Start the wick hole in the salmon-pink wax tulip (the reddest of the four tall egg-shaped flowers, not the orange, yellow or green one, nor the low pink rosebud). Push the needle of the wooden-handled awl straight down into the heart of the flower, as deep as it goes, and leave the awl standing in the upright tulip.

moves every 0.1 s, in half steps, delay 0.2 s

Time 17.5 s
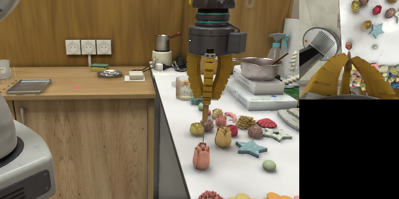C519 R531552387500600500594500533010e478457368

R499514499
R500514500
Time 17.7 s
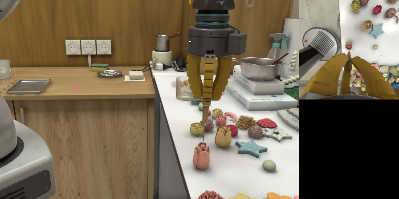C519 R531553387501600500594499533010e478457368

hold
hold
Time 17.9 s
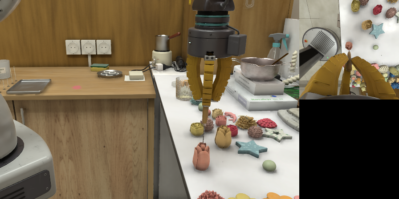C519 R531553387501600500594499533010e478457368

hold
R499508501500500503510
